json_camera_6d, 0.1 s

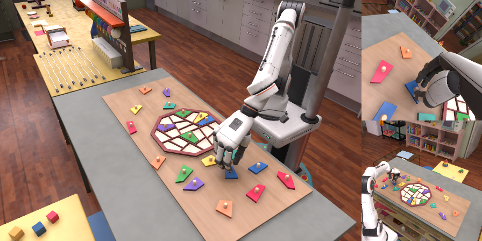R 187 158 1013, 1 80 60, -79 37 -48, 20, tips 21 45 177, 34 88 178, 9 86 178, -14 57 93, -30 56 84. Base. Camera 797, -1 -80 -60
{"arm": {"position": [0.187, 0.158, 1.013], "rotation": [0.611, 0.472, -0.635, -0.792, 0.375, -0.483], "gripper": 0.020, "thumb": [0.021, 0.045, 0.177], "index": [0.034, 0.088, 0.178], "middle": [0.009, 0.086, 0.178], "ring": [-0.014, 0.057, 0.093], "little": [-0.030, 0.056, 0.084]}, "base": [0.000, 0.000, 0.000]}

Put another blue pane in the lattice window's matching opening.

{"arm": {"position": [0.187, 0.167, 1.021], "rotation": [0.612, 0.472, -0.635, -0.791, 0.375, -0.483], "gripper": 0.012, "thumb": [0.021, 0.050, 0.177], "index": [0.034, 0.083, 0.178], "middle": [0.009, 0.080, 0.178], "ring": [-0.014, 0.057, 0.093], "little": [-0.030, 0.056, 0.084]}, "base": [0.000, 0.000, 0.000]}
